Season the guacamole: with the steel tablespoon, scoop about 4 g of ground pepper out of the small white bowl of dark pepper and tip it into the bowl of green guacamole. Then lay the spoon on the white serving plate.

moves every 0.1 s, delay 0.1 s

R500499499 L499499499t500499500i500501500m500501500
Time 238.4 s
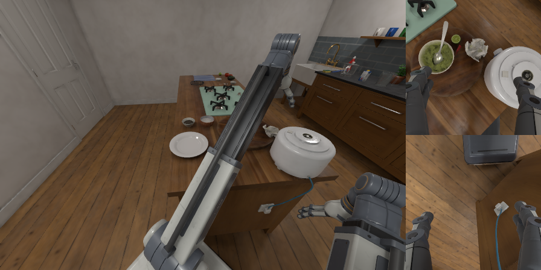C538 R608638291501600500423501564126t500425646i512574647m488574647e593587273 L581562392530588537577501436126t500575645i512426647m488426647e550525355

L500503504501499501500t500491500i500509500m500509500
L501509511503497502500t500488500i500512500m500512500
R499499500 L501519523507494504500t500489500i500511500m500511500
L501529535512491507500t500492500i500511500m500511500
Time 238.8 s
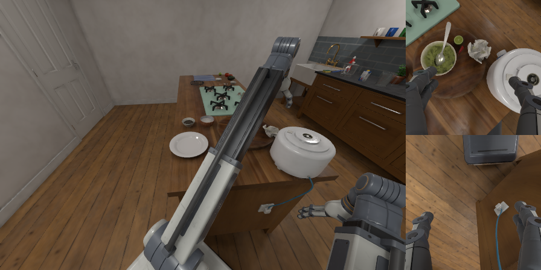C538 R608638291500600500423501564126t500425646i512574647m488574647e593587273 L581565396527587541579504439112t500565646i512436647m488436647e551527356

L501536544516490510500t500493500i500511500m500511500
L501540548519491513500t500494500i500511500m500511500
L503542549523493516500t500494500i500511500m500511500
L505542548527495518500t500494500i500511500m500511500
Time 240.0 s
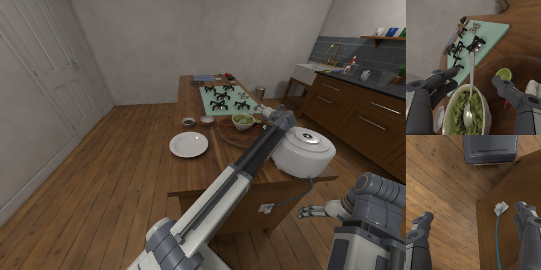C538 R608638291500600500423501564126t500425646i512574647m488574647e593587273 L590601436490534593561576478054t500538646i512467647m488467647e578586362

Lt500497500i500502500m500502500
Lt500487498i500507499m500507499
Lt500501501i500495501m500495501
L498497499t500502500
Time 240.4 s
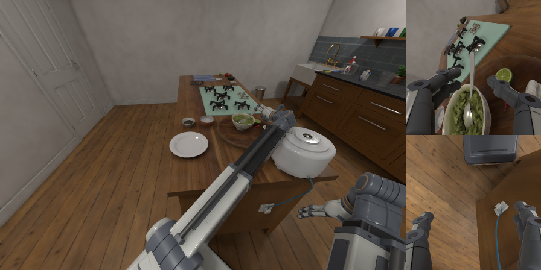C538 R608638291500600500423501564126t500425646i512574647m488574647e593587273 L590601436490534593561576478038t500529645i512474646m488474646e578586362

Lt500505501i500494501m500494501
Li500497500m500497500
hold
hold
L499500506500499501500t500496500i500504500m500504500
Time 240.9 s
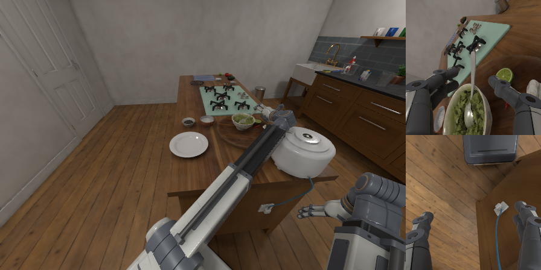C538 R608638291500600500423501564126t500425646i512574647m488574647e593587273 L589600436490534593561576478048t500533646i512468647m488468647e577586362

L499503514t500495500i500505500m500505500
L498505520500499501500t500495500i500505500m500505500
L497506521500499501500t500495500i500505500m500505500
L497506519t500495500i500505500m500505500
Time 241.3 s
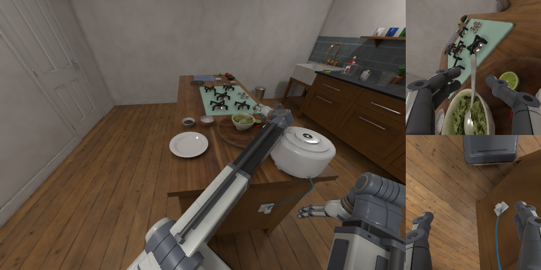C538 R608638291500600500423501564126t500425646i512574647m488574647e593587273 L589602442488534593560577479038t500528646i512473647m488473647e578587367

L497505515t500495500i500505500m500505500
L498502508t500495500i500505500m500505500
Lt500495500i500505500m500505500
Lt500495500i500505500m500505500
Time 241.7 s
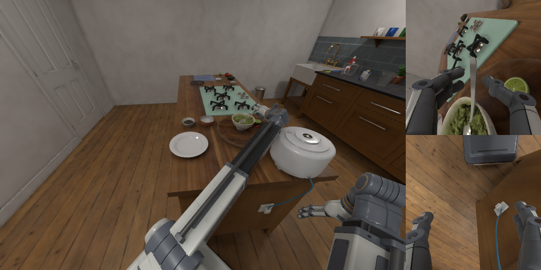C538 R608638291500600500423501564126t500425646i512574647m488574647e593587273 L588604448488534593560577479027t500522646i512478647m488478647e579589373

Lt500495500i500505500m500505500
Lt500495500i500505500m500505500
Lt500495500i500505500m500505500
Lt500495500i500505500m500505500
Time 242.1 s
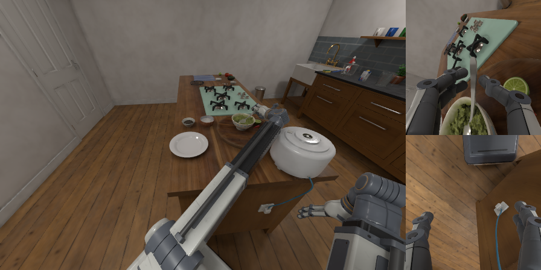C538 R608638291500600500423501564126t500425646i512574647m488574647e593587273 L588604447488534593560577479015t500516646i512484647m488484647e579589373

Lt500495500i500505500m500505500
Lt500495500i500505500m500505500
Lt500495500i500505500m500505500
Lt500495500i500505500m500505500
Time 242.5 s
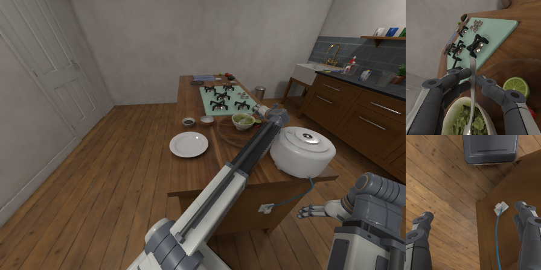C538 R608638291500600500423501564126t500425646i512574647m488574647e593587273 L588604447488534593560577479004t500511646i512490647m488490647e579589373

Lt500499500i500501500m500506500
Lt500495497i500504498m500504498
Lt500484491i500513494m500512494
Lt500474484i500520489m500519489
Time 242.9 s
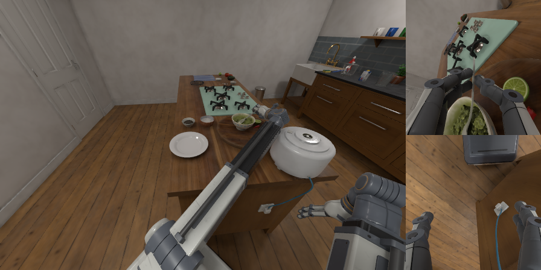C538 R608638291500600500423501564126t500425646i512574647m488574647e593587273 L588604447488534593560577479000t500508645i512492647m488493647e579589373

Lt500474483i500521488m500520488
Lt500474484i500521489m500520489
hold
hold
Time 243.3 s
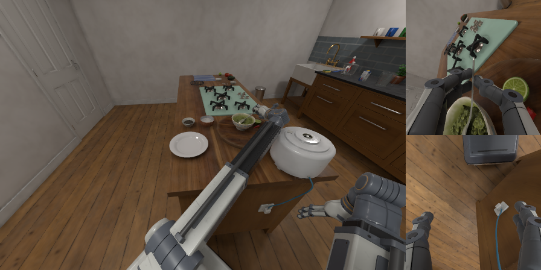C538 R608638291500600500423501564126t500425646i512574647m488574647e593587273 L588604447488534593560577479000t500506644i512493646m488494646e579589373

hold
L499497500
L499489499
L499479498501500499500
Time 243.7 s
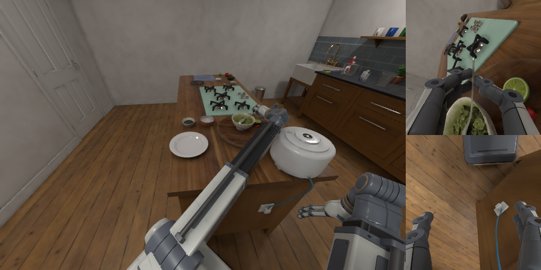C538 R608638291500600500423501564126t500425646i512574647m488574647e593587273 L588604448488534593560577479000t500506644i512493646m488494646e579589373

L499467496
L496460496501500498500
L486462501498500496500
L474471507495499493500
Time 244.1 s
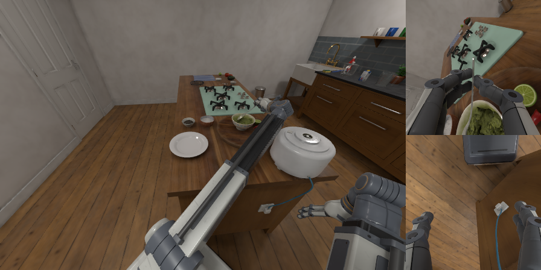C538 R608638291500600500423501564126t500425646i512574647m488574647e593587273 L587590447489534593562576480000t500506644i512493646m488494646e578579372

L458481514491500489500
L446489519488501485500
L439494521488502481500
L437497519488502479500
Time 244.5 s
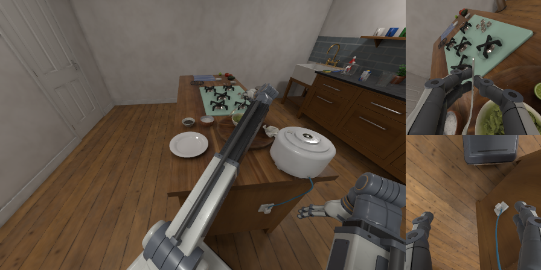C538 R608638291500600500423501564126t500425646i512574647m488574647e593587273 L569584453497548587574560470000t500506644i512493646m488494646e561566380

L436498516489503478500
L435498514490504476500
L435496511492505474500
L435493508495505473500
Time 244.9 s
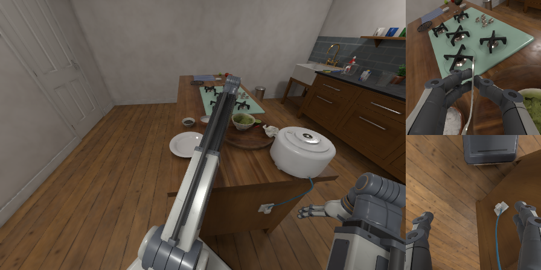C538 R608638291500600500423500564126t500425646i512574647m488574647e593587273 L542585461519559578587526459000t500506644i512493646m488494646e527560390

L435489504498504473500
L435487502500503474500
L436485500502502475500
L437485498504502475500t500476485m500521488
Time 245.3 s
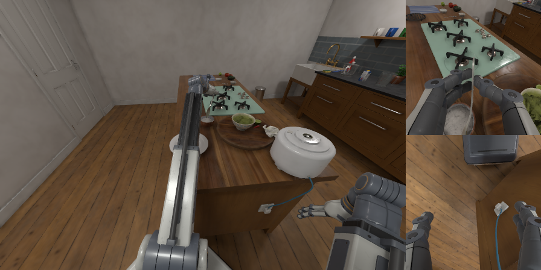C538 R608638291500600500423501564126t500425646i512574647m488574647e593587273 L515580463545548575588491453000t500506644i512493646m488493646e490561394

L437487496505501476500
L436491495505499477500
L436495494505498479500
L437499493506498480500
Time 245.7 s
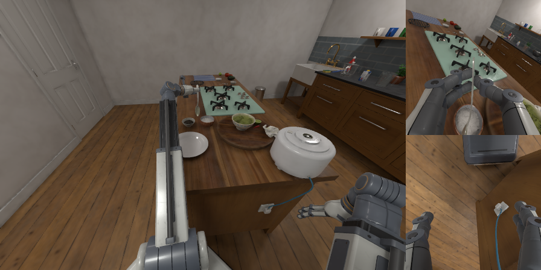C538 R608638291500600500423501564126t500425646i512574647m488574647e593587273 L488575462558525578580465452000t500506644i512493646m488494646e460568392

L438504493506497481500
L438507492505495481500
L441509490505495483500
L447510490505495485500
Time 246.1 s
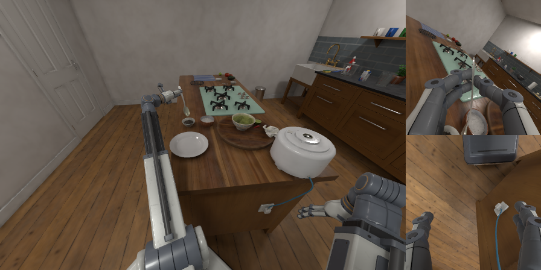C538 R608638291500600500423501564126t500425646i512574647m488574647e593587273 L461577459557503582570447452000t500506644i512493646m488494646e437581387

L460508492503496489500
L474505494502497493500
L488501497
L497499499
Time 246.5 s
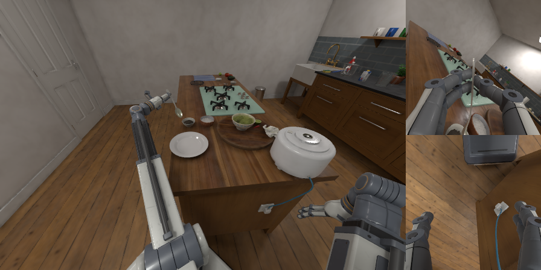C538 R608638291501600500423501564126t500425646i512574647m488574647e593587273 L446581456553491584565440453000t500506644i512493646m488493646e424591383

hold
L501498499500500499500
hold
hold
hold
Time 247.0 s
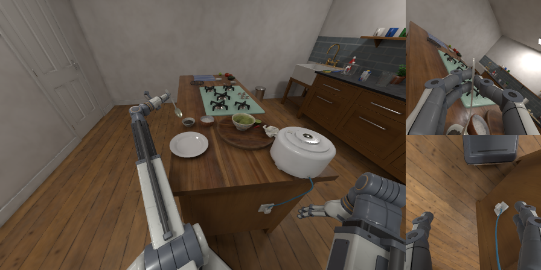C538 R608638291501600500423501564126t500425646i512574647m488574647e593587273 L446581457553491584564439453000t500506644i512493646m488493646e424592383

hold
L501499498
L502499498i500522488
hold
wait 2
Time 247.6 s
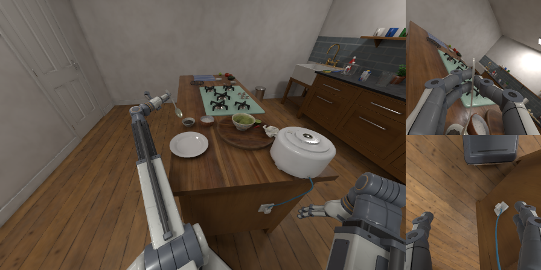C538 R608638291501600500423501564126t500425646i512574647m488574647e593587273 L446581456553491584564439453000t500506644i512493646m488493646e424592383

L507500502501497503500
L514504505502494506500
L522509510503492508500
L523514513503490509500
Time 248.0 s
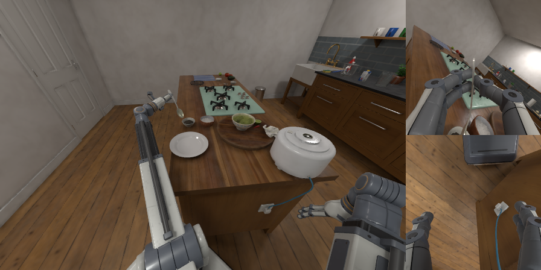C538 R608638291501600500423501564126t500425646i512574647m488574647e593587273 L450582458548492587570444456000t500506644i512493646m488493646e428592382

L518519511502493506500
L509523507
L502524504499499498500
L498523503496499495500
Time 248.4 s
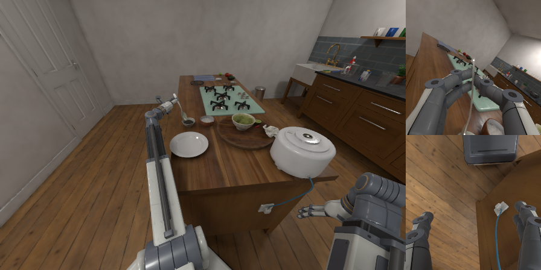C538 R608638291501600500423501564126t500425646i512574647m488574647e593587273 L456592463542493591577450460000t500506644i512493646m488493646e438599384

L495520503494500491500
L492519503492500488500
L492518504491500487500
L493517504490500487500
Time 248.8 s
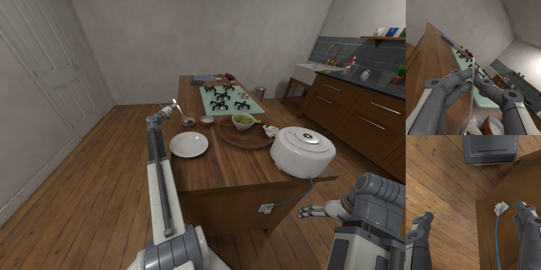C538 R608638291501600500423501564126t500425646i512574647m488574647e593587273 L454601465541496591569436466000t500506644i512493646m488494646e437606385

L494517504490500486500
L494516503490500486500
L495516503490500486500
L496516502490500485500
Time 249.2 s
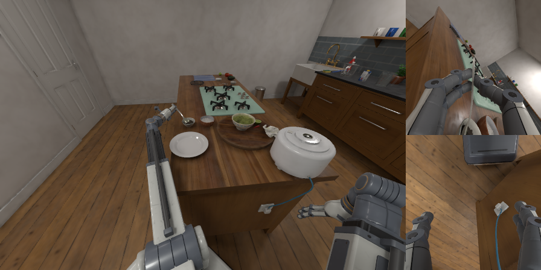C538 R608638291501600500423501564126t500425646i512574647m488574647e593587273 L451609467540501591554419477000t500506644i512493646m488494646e435610387

L496516502490500485500
L496515501490500486500t500476486
L497513501490500486500
L498511500490500486500
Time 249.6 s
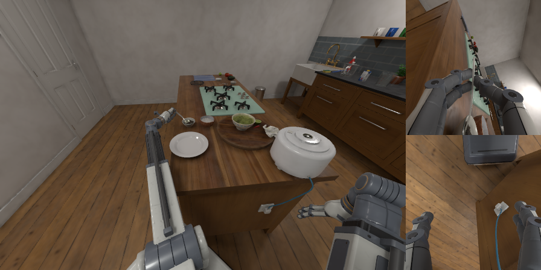C538 R608638291501600500423501564126t500425646i512574647m488574647e593587273 L449616468541506591535407490000t500506644i512493646m488494646e433614389

L498506501490500486500
L497501501490500486500
L497497501490500485500
L498497501490500486500
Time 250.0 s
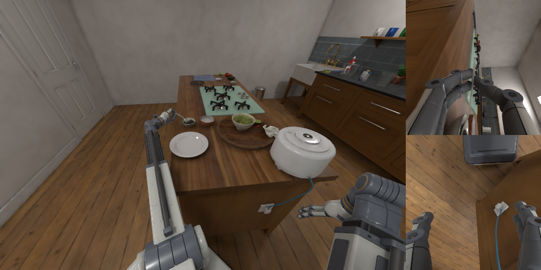C538 R608638291501600500423501564126t500425646i512574647m488574647e593587273 L448619468543511590515401505000t500506644i512494646m488493646e431614390

L499495500491500488500
L500494499494500491500
L500495499497500495500
L500497500499500498500
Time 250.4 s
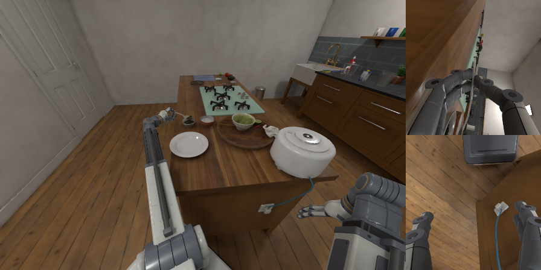C538 R608638291501600500423501564126t500425646i512574647m488574647e593587273 L448618469545514588499401516000t500506644i512494646m488493646e430611392

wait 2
Lt500477486m500522487
hold
L500498499
L496496502502500503500
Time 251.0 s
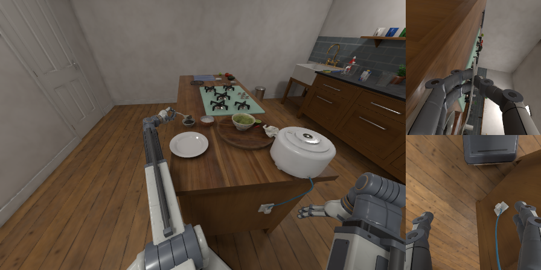C538 R608638291501600500423501564126t500425646i512574647m488574647e593587273 L448618469545514588498401517000t500506644i512494646m488493646e429611392

L492492505505500507500
L492487504508500511500
L497483501510500514500
L501481498511500515500
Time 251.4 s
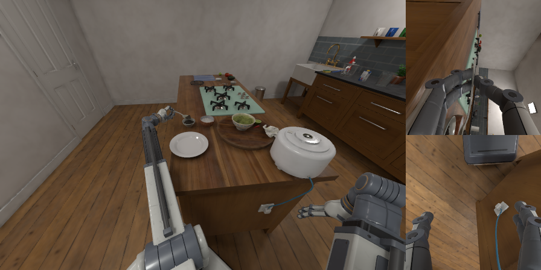C538 R608638291501600500423501564126t500425646i512574647m488574647e593587273 L445615471544512589508401510000t500506644i512494646m488493646e428610393

L505481497511500515500
L506483496509500513500
L506486495507500510500
L503492496505500506500
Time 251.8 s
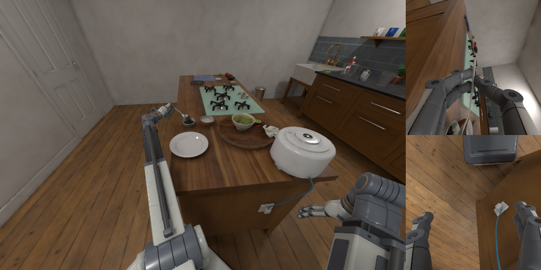C538 R608638291501600500423501564126t500425646i512574647m488574647e593587273 L446608470542508591529404495000t500506644i512494646m488493646e430606391

L501497499502500501500
L498503501497500496500
L495507502494500491500
L494511503491500487500
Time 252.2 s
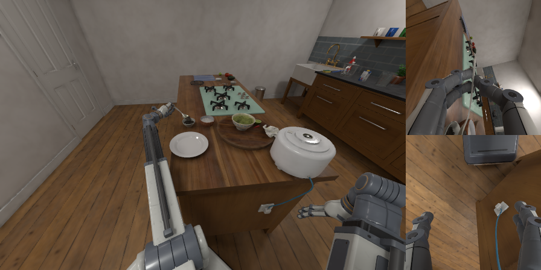C538 R608638291501600500423501564126t500425646i512574647m488574647e593587273 L447607470542507591532405493000t500506644i512494646m488493646e431606391

L494514503489500485500
L496515502488500484500
L498514501489500484500
L500511499490500486500
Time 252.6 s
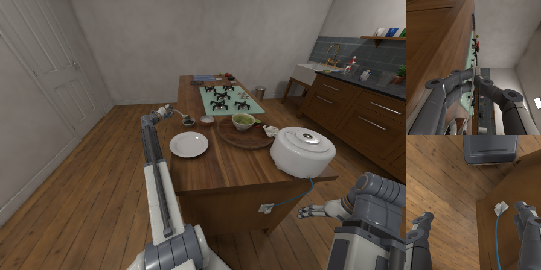C538 R608638291501600500423501564126t500425646i512574647m488574647e593587273 L445614471543512589511401507000t500506644i512494646m488493646e427609393

L501507498492500489500
L502503498495500493500
L501500498
hold
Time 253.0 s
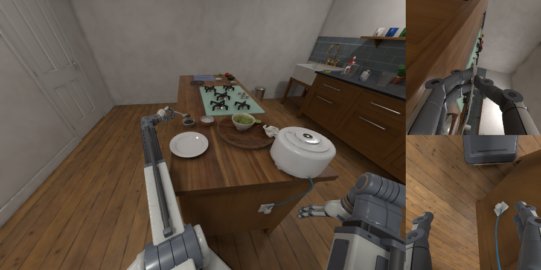C538 R608638291501600500423501564126t500425646i512574647m488574647e593587273 L445618471546515588495402519000t500506644i512494646m488493646e427610394

hold
hold
hold
L500493500504500506500
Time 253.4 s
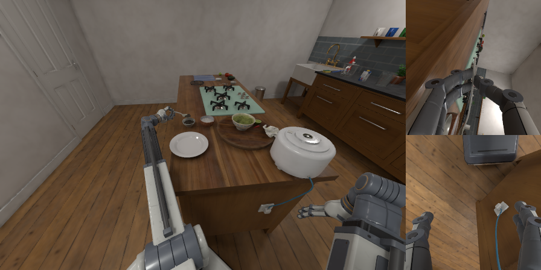C538 R608638291501600500423501564126t500425646i512574647m488574647e593587273 L445618471546515588495402519000t500506644i512494646m488493646e427610394

L499488500508500511500
L501482499512500516500
L503478497514500520500
L506475495515500521500
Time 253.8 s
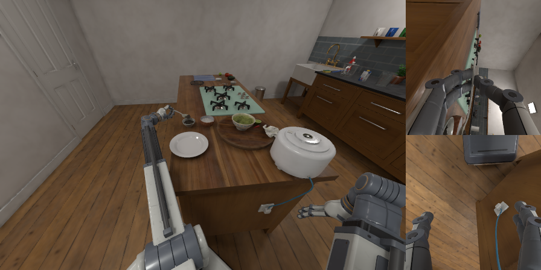C538 R608638291501600500423501564126t500425646i512574647m488574647e593587273 L445614471544512589509401509000t500506644i512494646m488493646e427609393

L508475493515500520500
L509479493512500517500
L509484494509500513500
L505490496505500507500
